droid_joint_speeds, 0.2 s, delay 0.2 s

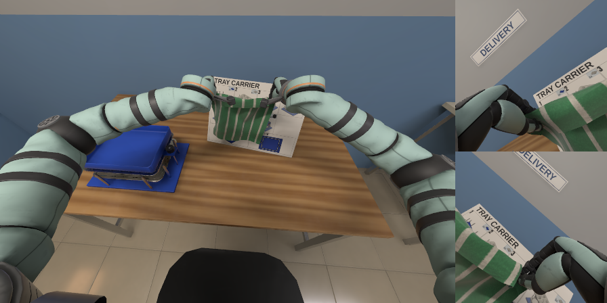R joints 67 45 -44 106 48 -89 93, 625 -111 282, 45 12 -88, 89 -3 45, 0, tips 13 27 104, 17 38 104, 3 36 104. L joints 78 45 -58 104 49 -96 114, 627 91 282, 48 -8 -87, -87 -17 -47, 0, tips 11 -32 106, 19 -41 105, 5 -42 105. Torso joints 242. Base. Head 4 44. Camera 141 6 581, 62 5 -78, 7 -100 -1

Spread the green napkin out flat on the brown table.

[-0.02, 0.04, 0.02, 0.02, 0.01, 0.03, -0.02, 1.00, 0.000, 0.000, 0.000, 0.000, 0.000, 0.000, 0.000, 0.000, 0.000, 0.01, -0.39, 0.11, -0.28, 0.24, -0.99, 0.66, 1.00, 0.000, 0.000, 0.000, 0.000, 0.000, 0.000, 0.000, 0.000, 0.000, 0.000, 0.000, 0.000, 0.00, 0.00, 0.00]
